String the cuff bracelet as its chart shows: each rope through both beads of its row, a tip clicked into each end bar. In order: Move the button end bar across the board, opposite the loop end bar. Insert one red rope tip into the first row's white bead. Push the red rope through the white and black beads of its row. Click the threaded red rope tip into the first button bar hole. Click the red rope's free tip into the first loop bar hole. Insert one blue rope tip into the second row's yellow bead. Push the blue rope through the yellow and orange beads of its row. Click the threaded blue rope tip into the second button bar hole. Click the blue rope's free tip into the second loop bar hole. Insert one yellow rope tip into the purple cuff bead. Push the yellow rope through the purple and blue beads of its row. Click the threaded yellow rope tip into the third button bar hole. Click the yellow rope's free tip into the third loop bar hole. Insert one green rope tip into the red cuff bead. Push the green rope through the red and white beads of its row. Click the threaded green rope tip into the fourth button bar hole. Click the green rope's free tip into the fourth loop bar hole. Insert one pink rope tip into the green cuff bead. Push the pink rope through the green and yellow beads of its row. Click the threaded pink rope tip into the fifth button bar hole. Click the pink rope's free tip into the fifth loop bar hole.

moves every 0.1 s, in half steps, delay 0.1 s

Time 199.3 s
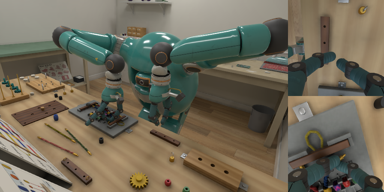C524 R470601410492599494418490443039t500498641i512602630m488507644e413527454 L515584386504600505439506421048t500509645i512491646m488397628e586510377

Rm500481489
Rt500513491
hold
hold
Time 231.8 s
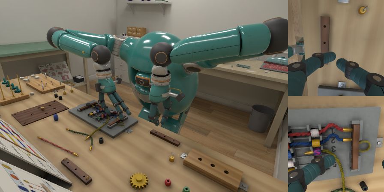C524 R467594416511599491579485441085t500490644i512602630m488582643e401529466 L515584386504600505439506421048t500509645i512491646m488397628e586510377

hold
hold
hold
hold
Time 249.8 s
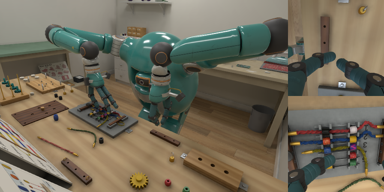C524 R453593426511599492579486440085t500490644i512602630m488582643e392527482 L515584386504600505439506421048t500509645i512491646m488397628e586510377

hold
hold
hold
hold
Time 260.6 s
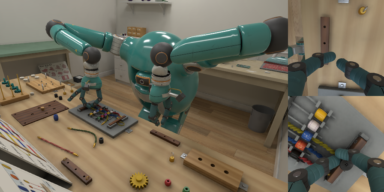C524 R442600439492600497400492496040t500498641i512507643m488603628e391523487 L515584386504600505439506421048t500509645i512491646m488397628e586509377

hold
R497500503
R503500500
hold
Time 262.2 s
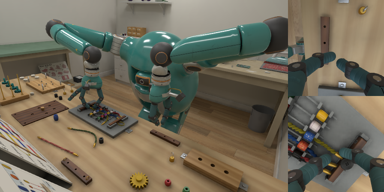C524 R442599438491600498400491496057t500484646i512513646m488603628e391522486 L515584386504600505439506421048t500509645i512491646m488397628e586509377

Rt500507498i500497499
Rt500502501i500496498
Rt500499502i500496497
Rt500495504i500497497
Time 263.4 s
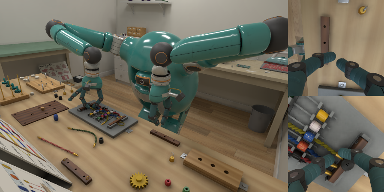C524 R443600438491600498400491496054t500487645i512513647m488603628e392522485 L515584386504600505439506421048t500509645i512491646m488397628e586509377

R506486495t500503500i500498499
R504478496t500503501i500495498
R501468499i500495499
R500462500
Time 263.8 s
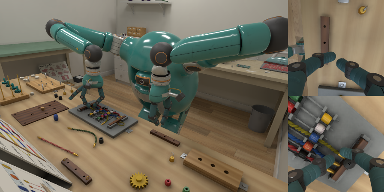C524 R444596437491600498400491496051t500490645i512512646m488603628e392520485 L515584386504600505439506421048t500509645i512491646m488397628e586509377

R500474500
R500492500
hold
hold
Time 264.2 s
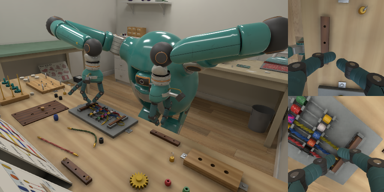C524 R444592437491600498400491496049t500490645i512510646m488603628e392519486 L515584386504600505439506421048t500509645i512491646m488397628e586509377

Ri500513500m500489509
Ri500518503m500480514
Ri500523504m500479514
Ri500523503m500478512
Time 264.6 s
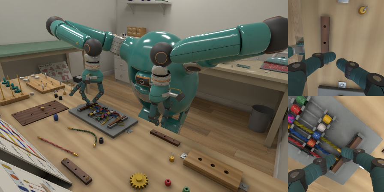C524 R444592437491600498400491496049t500490645i512523648m488590638e392519486 L515584386504600505439506421048t500509645i512491646m488397628e586509377

Ri500524501m500477510
Ri500524499m500476508
Ri500524497m500476506
Ri500524495m500476504
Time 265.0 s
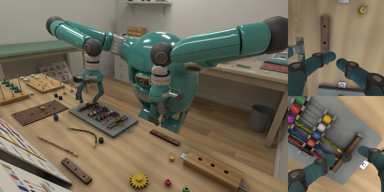C524 R444592437491600498400491496050t500490645i512552650m488563650e392519486 L515584386504600505439506421048t500509645i512491646m488397628e586509377

Ri500523493m500476502
Ri500523491m500476500
Ri500521490m500476498
Ri500516492m500476496
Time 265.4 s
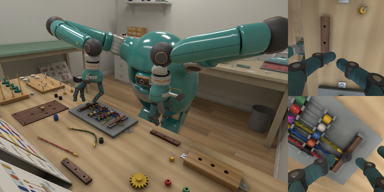C524 R444592437491600498400491496049t500490645i512580642m488534653e392519486 L515584386504600505439506421048t500509645i512491646m488397628e586509377

R504500496500498500500i500511494m500478495
R521500475500482500500i500508496m500485496
R537502452501466501500i500507496e527498444
R546504441501458501500i500506496
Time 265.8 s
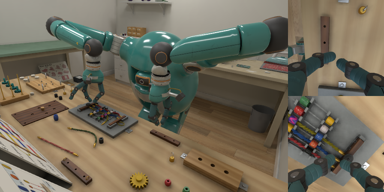C524 R447592434492600497401491487045t500490645i512595634m488510648e395519480 L515584386504600505439506421048t500509645i512491646m488397628e586509377

R547502439501456501500i500506496
R547502442499456501500i500505496
R547504442499458501500i500504497
R547502442500458500500
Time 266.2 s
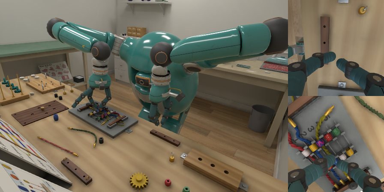C524 R457592421491600495411490456047t500491645i512602629m488508647e404521466 L515584386504600505439506421048t500509645i512491646m488397628e586510377

R544502445500460500500
R526502467499476501500
R509502489
hold
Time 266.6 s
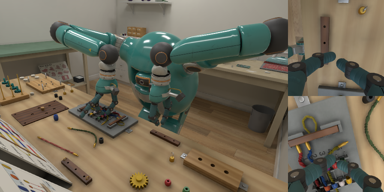C524 R464593411492599494424490436048t500491645i512604628m488508647e410522459 L515584386504600505439506421048t500509645i512491646m488397628e586510377

hold
R499506493500514500500e507494496
R499512487500528500500
R500516486500532500500
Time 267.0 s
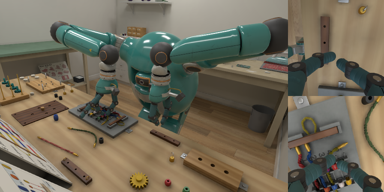C524 R464594410491599494419489442048t500491645i512604628m488508647e411522458 L515584386504600505439506421048t500509645i512491646m488397628e586510377

R500516486500534500500
R500518486500534500500
R499516487499530499500
R500516492499518499500
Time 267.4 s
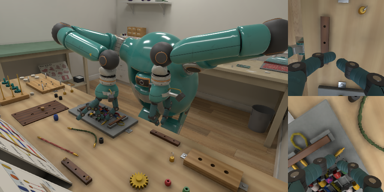C524 R464597407490599496407490464048t500491645i512604628m488508647e413524455 L515584386504600505439506421048t500509645i512491646m488397628e586510377

R500514497500506500500
R501510499
R501506499
R501504499m500500499
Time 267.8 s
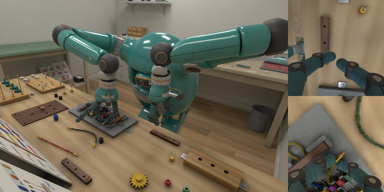C524 R464600407490599497406490469048t500491645i512604628m488508647e413526455 L515584386504600505439506421048t500509645i512491646m488397628e586510377

R500506500t500502499
Rt500504498
Rt500505498
Rt500505498
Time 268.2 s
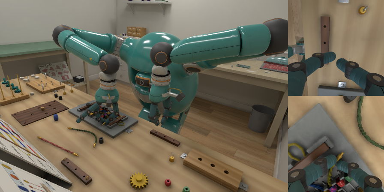C524 R465600406490599497406490469045t500494643i512604628m488508646e413526455 L515584386504600505439506421048t500509645i512491646m488397628e586510377

Rm500500501
R500502500t500502499m500500502
Rt500506496m500493497
Rt500508494m500488494
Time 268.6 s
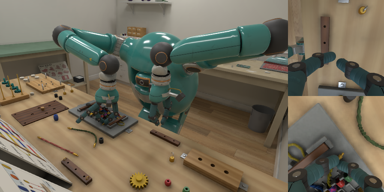C524 R465600406490599497406490469042t500496643i512604628m488508647e413526455 L515584386504600505439506421048t500509645i512491646m488397628e586510377

R500504500t500509493m500487492
Rt500510492m500485491
Rt500512491m500484490
Rt500514490m500482489
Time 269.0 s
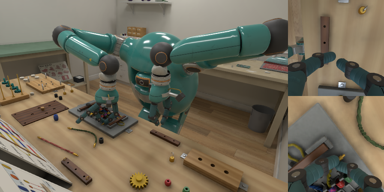C524 R464601406490599497406490469041t500496641i512604628m488505644e413526455 L515584386504600505439506421048t500509645i512491646m488397628e586510377

Rt500516489m500481489
Rt500518488
Rt500520487
hold
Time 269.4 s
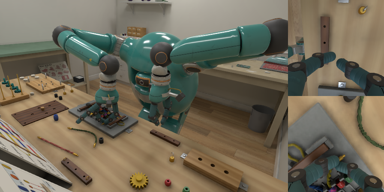C524 R465601407490599497406490469041t500497641i512604628m488506644e413526455 L515584386504600505439506421048t500509645i512491646m488397628e586510377

hold
hold
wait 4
R503496503500476500500
R507492507500452500500
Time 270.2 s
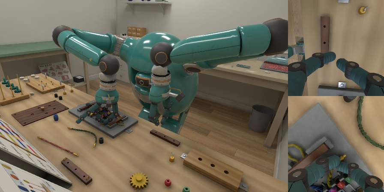C524 R465600407491599496408490462040t500498641i512604628m488506644e413526455 L515584386504600505439506421048t500509645i512491646m488397628e586510377

R507494510500442500500e491496508
R504498510500442500500e490498510
R504500510500442500500e491500508
R505502511500442500500e490500510
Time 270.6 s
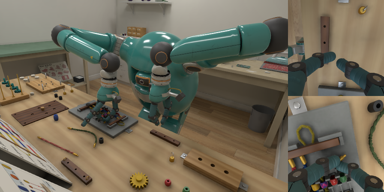C524 R466600409493599492433490426040t500498641i512604628m488506644e411526457 L515584386504600505439507421048t500509645i512491646m488397628e586510377

R505498509500444500500
R505498509500444500500
R505500509500442500500
R504502510500442500500
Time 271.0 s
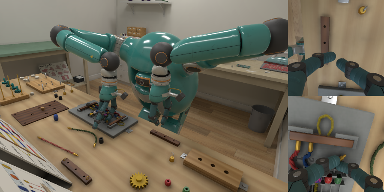C524 R467599411497599490470489405040t500498641i512604628m488506644e409527459 L515584386504600505439506421048t500509645i512491646m488397628e586510377

R504500510500442500500
R505498509500444500500
R507500510500446500500
R507502510500450500500e493502507
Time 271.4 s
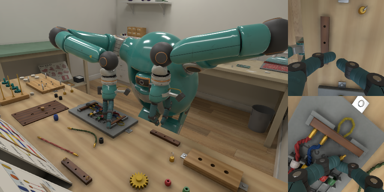C524 R469599413502599489512489401040t500498641i512604628m488506644e406529460 L515584386504600505439506421048t500509645i512491646m488397628e586510377

R508502512500464500500e497494503
R510500513501480501500e501494501
R511500514501502501500
R511500512500516500500
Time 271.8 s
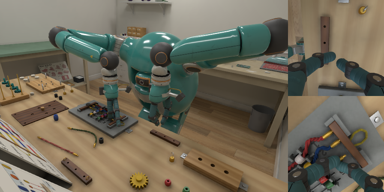C524 R471599416503599490528489405040t500498641i512604628m488506644e406528461 L515584386504600505439506421048t500509645i512491646m488397628e586510377

R507504507501514499500
hold
R500500500500502500500
hold
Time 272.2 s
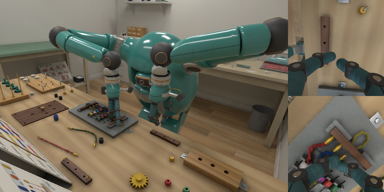C524 R472600417503599490521490403040t500498641i512604628m488506644e407528460 L515584386504600505439506421048t500509645i512491646m488397628e586510377

hold
hold
R504500496503494503500
R507500493505488506500
R507500493
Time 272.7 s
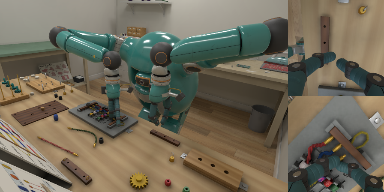C524 R472600416501600491524491403040t500498641i512604628m488506644e409528458 L515584386504600505439506421048t500509645i512491646m488397628e586510377

R506500495
R506500497
R504500496
R506500495
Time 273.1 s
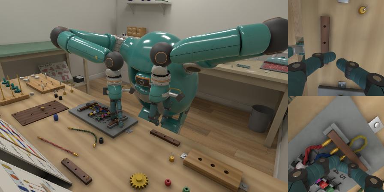C524 R473600415500600492527493404040t500498641i512604628m488506644e410528457 L515584386504600505439506421048t500509645i512491646m488397628e586510377

R506500495
R506498495
R507498493t500501499m500494499
R509500492t500503497m500491498
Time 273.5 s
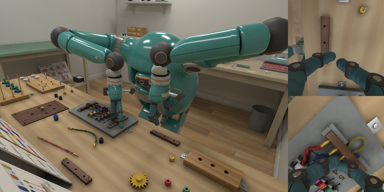C524 R473600415500600493526493404040t500497641i512604628m488506644e410528457 L515584386504600505439506421048t500509645i512491646m488397628e586510377

R509500492t500506494m500489497
R509500495t500510493m500489495
R509498495t500514491m500490494
R510498496t500518489
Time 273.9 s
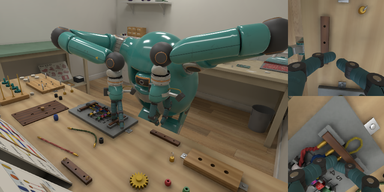C524 R474600414500600492526493404042t500493642i512604628m488502644e411528456 L515584386504600505439506421048t500509645i512491646m488397628e586510377

R511500495
hold
R509500495
R509500495t500507498m500499499
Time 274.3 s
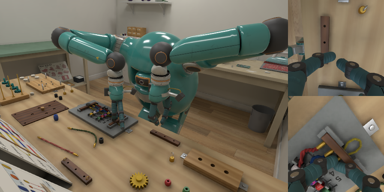C524 R474600414500600493526493404042t500494642i512604628m488503644e411528456 L515584386504600505439506421048t500509645i512491646m488397628e586510377

Rt500512495m500499498
Rt500517491m500499497
Rt500520488m500498496
Rt500520487m500496495
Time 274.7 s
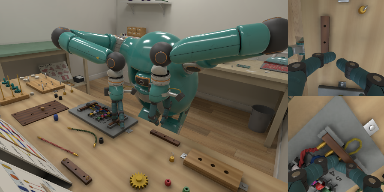C524 R474600414499600493526493404041t500497642i512604628m488505644e411528456 L515584386504600505439506421048t500509645i512491646m488397628e586510377

R504498496499498499500m500492495
R500496500
hold
R501498499t500498500m500493499
